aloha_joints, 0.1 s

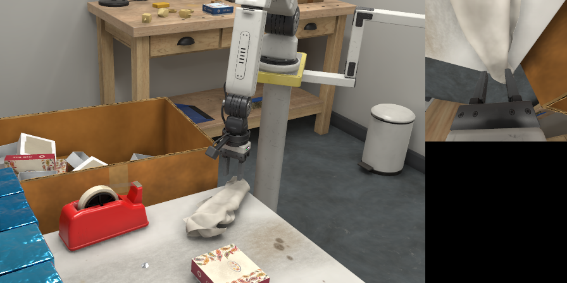R joints 9 48 119 0 12 9, 463 -54 832, 0 0 -100, -29 -96 0, 31. Camera 1634 124 1497, -88 -18 -44, -22 97 5
[0.152, 0.841, 2.084, -0.005, 0.216, 0.151, 0.45]

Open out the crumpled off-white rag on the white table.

[0.125, 0.903, 1.851, -0.001, 0.388, 0.436, 0.47]
